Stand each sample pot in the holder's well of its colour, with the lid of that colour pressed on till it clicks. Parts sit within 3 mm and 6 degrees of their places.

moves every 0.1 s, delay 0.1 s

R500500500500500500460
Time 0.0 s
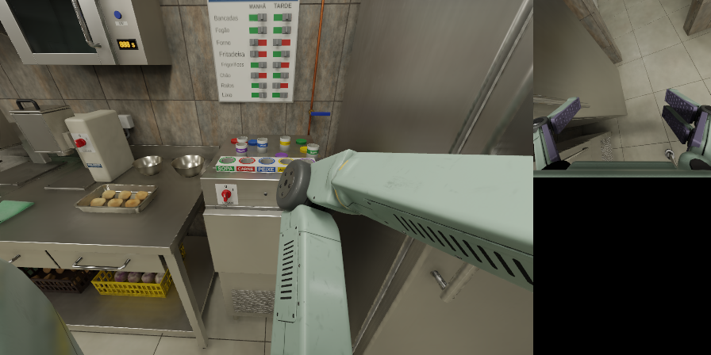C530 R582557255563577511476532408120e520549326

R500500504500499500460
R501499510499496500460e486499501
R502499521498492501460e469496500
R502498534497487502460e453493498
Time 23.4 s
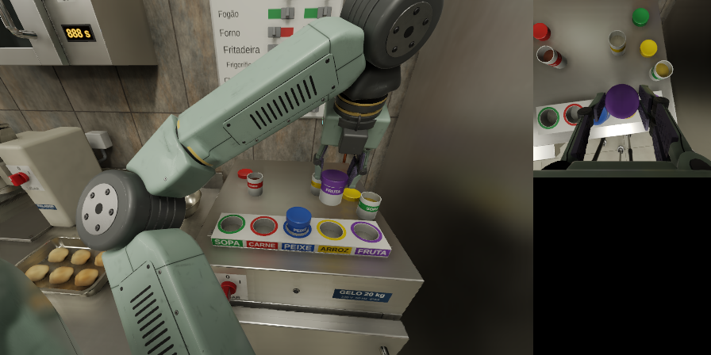C530 R541547335509592537597500475052e461539304

R539520482
R525521489
R511518495
R503513499
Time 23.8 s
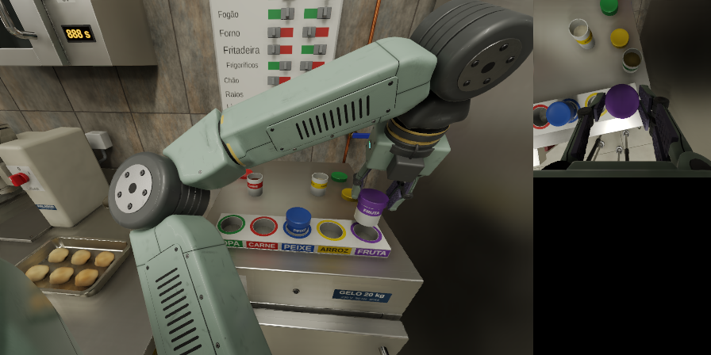C530 R554554328511592537596501471052e466538306

R500508500
hold
hold
hold
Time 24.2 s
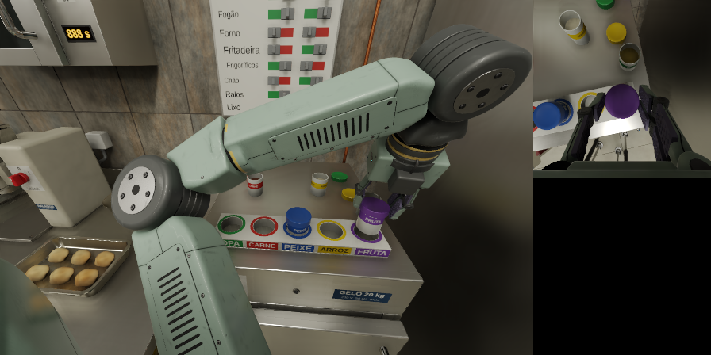C530 R555558328512592537596500471052e466539307

R500504500
R500509500
R500512500
R499513500
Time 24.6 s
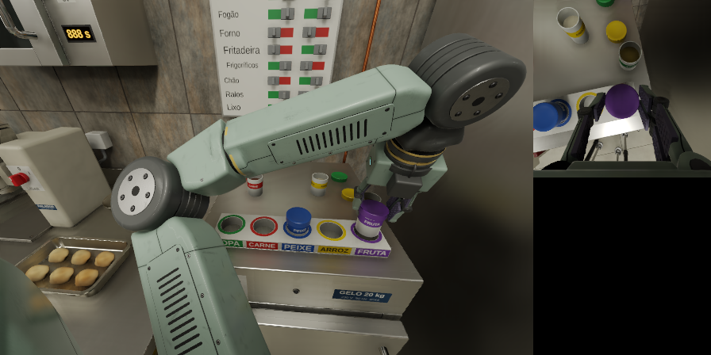C530 R555560328511592537596500471052e465540307

R500514500
R500514499
R500510499
R500506500500500500510
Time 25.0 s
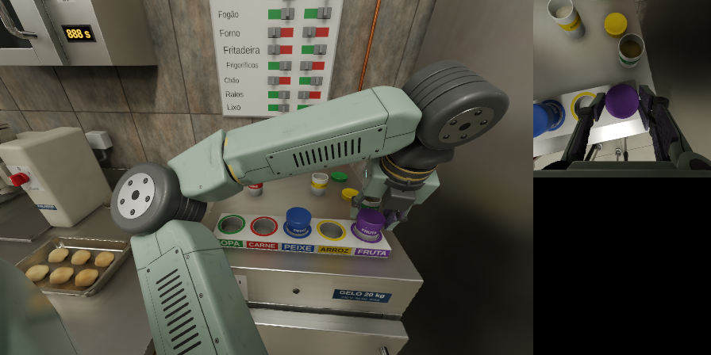C530 R555566328511592537596500471052e464542308

R500503500499500500509
hold
R500500500500500500500
hold
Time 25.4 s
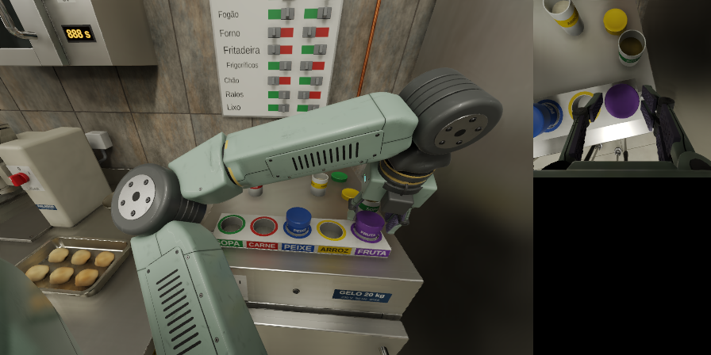C530 R555567328511592536596500471062e464543308

hold
R500495500
R500489502500500500507
R503482513
